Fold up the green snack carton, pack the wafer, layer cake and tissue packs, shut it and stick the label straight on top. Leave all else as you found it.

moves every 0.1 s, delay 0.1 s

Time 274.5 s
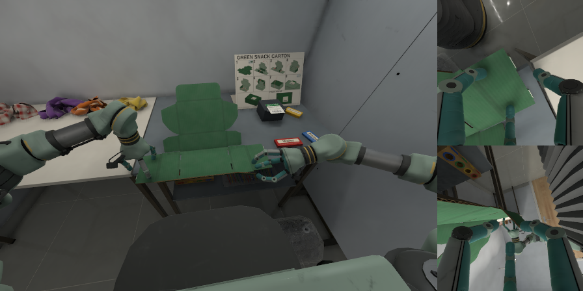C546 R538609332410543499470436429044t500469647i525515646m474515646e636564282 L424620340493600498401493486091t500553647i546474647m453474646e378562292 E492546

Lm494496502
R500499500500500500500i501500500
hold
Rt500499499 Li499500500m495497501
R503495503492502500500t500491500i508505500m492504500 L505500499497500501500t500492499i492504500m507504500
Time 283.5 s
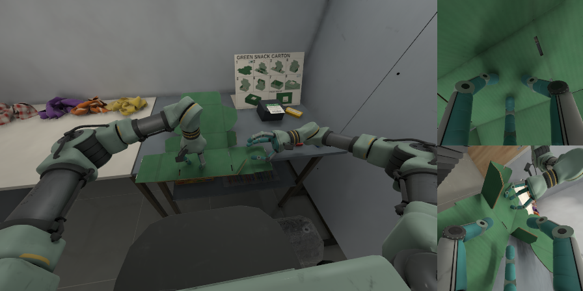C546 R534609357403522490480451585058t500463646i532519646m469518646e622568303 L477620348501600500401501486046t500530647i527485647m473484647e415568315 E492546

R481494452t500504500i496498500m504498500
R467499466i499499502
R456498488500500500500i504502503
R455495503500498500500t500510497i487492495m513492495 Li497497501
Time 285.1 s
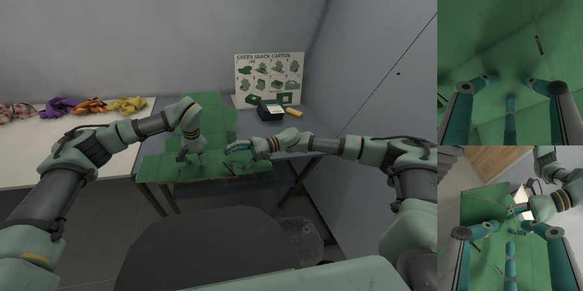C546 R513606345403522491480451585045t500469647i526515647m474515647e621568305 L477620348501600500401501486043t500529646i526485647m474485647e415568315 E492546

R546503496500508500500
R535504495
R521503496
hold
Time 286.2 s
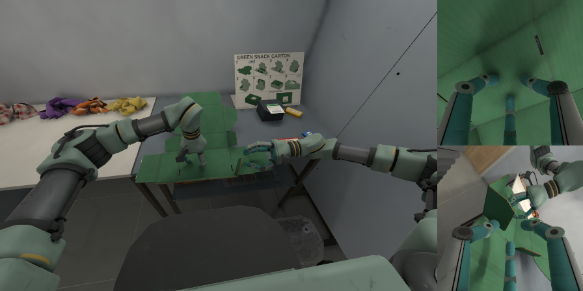C546 R528607345403522499488451586044t500470647i526515647m474515647e628567296 L477620348500600500401500486044t500529647i526484646m474485647e414568315 E492546

hold
Lt500502501
R499499500
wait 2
R512499502513497495500t500496500i504503500m496502500
R525499505526494489500t500487500i511507500m489506500
R540500507541490484500m489506500 Li499500501
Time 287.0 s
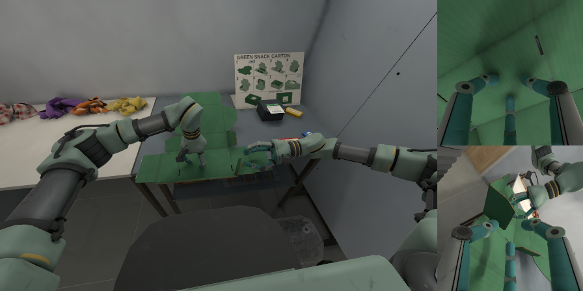C546 R531607345403526499484444581053t500465647i530517647m470517647e629566295 L477620348500600500401500486044t500529647i526484647m474485646e415568315 E492546

R547500508548488481500 Lt500503501
R552498504550488478500
R553496499549489477500
R551500488542492477500 Li500500501
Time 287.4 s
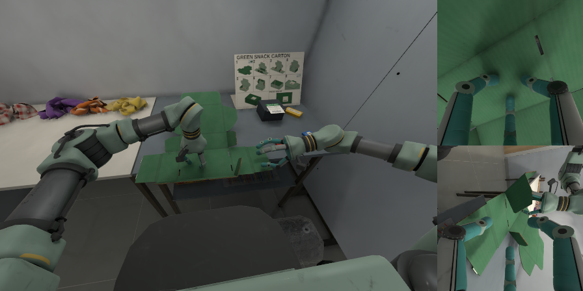C546 R546608347411545507462417541070t500457647i537522647m463521647e634560287 L477620348500600500401500486044t500530647i526485647m474485646e414568315 E492546

R543508481534496479500
R522523480521498485500
R499534485511500491500
R476530493
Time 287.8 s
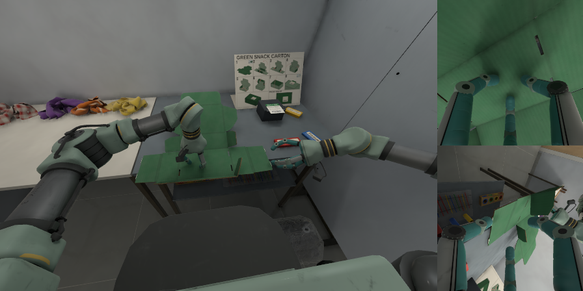C546 R556614343420557518445418514070t500457647i537522647m463521647e639557276 L477620349500600500401500486044t500530647i526485647m474485647e414568316 E492546

R465514499501499499500
R466479502500495501500
R473448504501491502500
R476430508501487506500e493487519 Lm496500501
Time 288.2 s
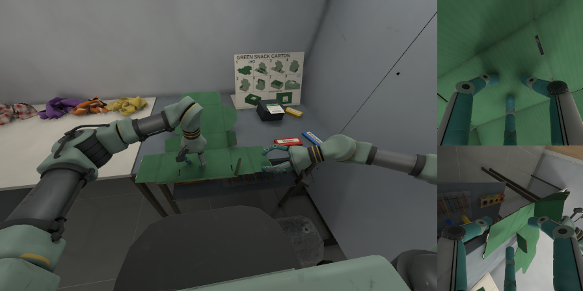C546 R547613343419556516445417511070t500457647i537522647m463521647e637558281 L477620348500600500401500486044t500530647i526485647m474485646e414568315 E492546

R473428513502485511500
R464433518501484520500
R455439521501483528500t500502499
R450449522500483533500
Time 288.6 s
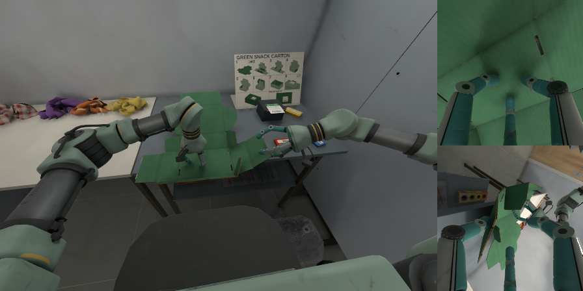C546 R537591347410543503457410502071t500456647i537522647m463521647e633556290 L477620348500600500401500486044t500530647i526485647m474485646e414568316 E492546

R448461521500485535500 Lt500503500i501500501
R450475517499489531500t500502500
R452486511499494525500
R452498504
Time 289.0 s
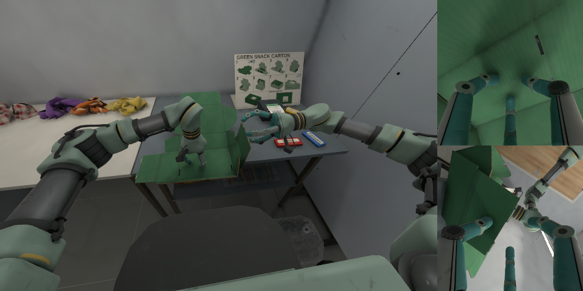C546 R522581352401511489489401499070t500458646i537522647m463521647e622565303 L477620348501600500401501486044t500531646i526485646m474486646e414568315 E492546

R452507499499500508500 Lt500502501m496499502
R455514496 Lt500499500i497502500m502501500
R460518495t500499500 Lt500495499i493504498m507504498
R473515496 Lt500493498i490506497m510505497
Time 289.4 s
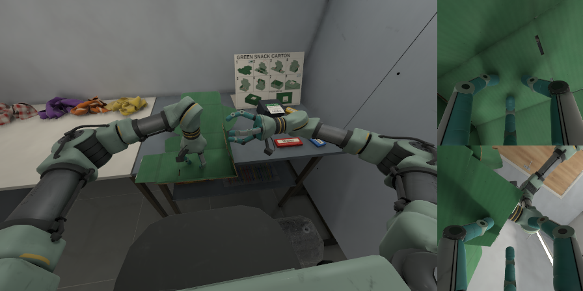C546 R508583352401503488497400500068t500460646i537522647m463521647e616572309 L477620348501600500401501486043t500530646i526485646m475486646e414568315 E492546

R487508498t500497501 Lm509505497
R511494500501500499500t500496501 Li496503499m503502499
R532483502501501497500t500495501 L500505499t500499501i502499501m498499501
R551478501501502492500t500495501 Lt500500502i504498502m496498502
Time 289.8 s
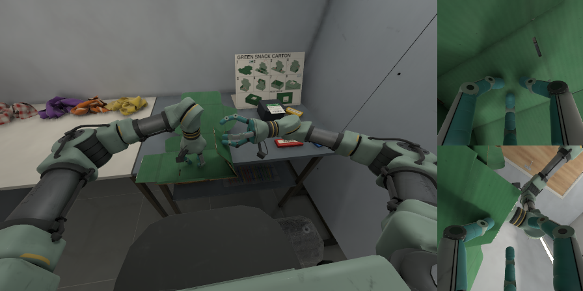C546 R508584351401504489496400499069t500459647i537522647m463521647e616572309 L476621348499600500401499485028t500526644i517490644m482490644e415568315 E492546

R561479497501504487500t500496500 Lt500501502i505497502m495497502
R563485492501506480500 Li505497502
R561489489502507473500 Lt500501501i505497501m496497501
R550485488502506467500 Lt500502501m496497501
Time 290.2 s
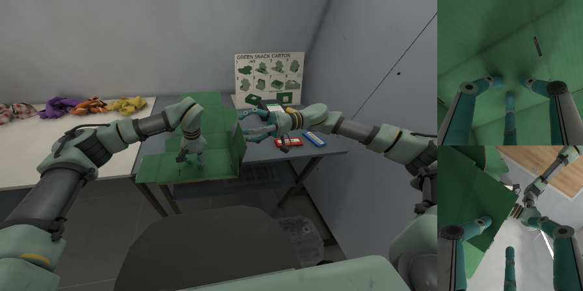C546 R527579350403522494478402499072t500455647i537522647m463521647e627560298 L476621348499600500401499485033t500527645i520489645m480488645e415567315 E492546

R537478489502504462500t500504500i496498500m504498500 L498504499
R517476488506498458500t500512500i490494500m510494500 L491493498i504498502
R498480487511492455500t500512500i490494500m511494500e481449523 L480482497
R479488488513488452500t500511500i495497500m505498500e464443540 L457479494500501499500m497499501
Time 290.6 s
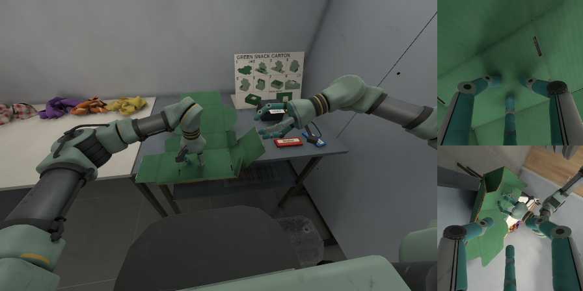C546 R536575347420559497441420494054t500464647i529517647m470517647e629546296 L474619348499600500401499486039t500528646i524486646m477486645e413567315 E492546

R464495489513488451500t500505500i496498500m504498500 L435482491t500502500i502499500m497499501
R447507497509493452500t500503499i495497499m504497499 L419490488500502499500i502499500
R433518506505500455500t500507497i488493496m512493496 L413494488499501498500
R423528513501505459500t500501500i500499500m501500500 L423492490495496490500
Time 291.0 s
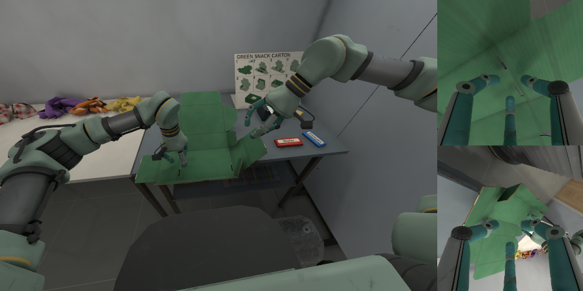C546 R524576345459591498411459480039t500471646i523513646m477513645e610527313 L454615345500600500401500487043t500530646i526485646m474485646e395563306 E492546

R420535515500508462500t500499501m497502501 L436489493490488480500
R427546512500507469500 L451486494485480469500
R438557508501506476500 L461484496482475461500t500505500i504497500m495497500
R454570502i501501500 L468483496480472457500t500513500i512493500m488493500
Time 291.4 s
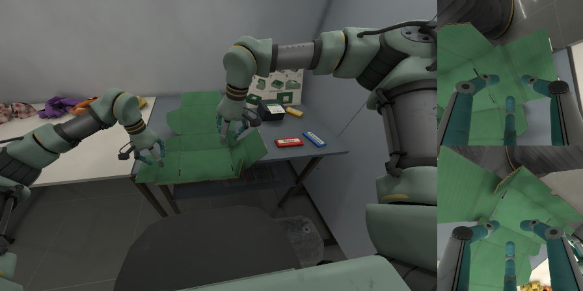C546 R503590349494600499401494487043t500471646i525514647m474515646e573520329 L437612342527596489407523470046t500531646i527485647m473485646e381567292 E492546

R468576499 L472483498479471455500t500521500i518489500m482489500
R482574498 L478487501479470455500t500517500i516491500m484491500
R491565498500500500500 L483491505479470455500m490494500
R497551498e488533508 L491498511479471456500
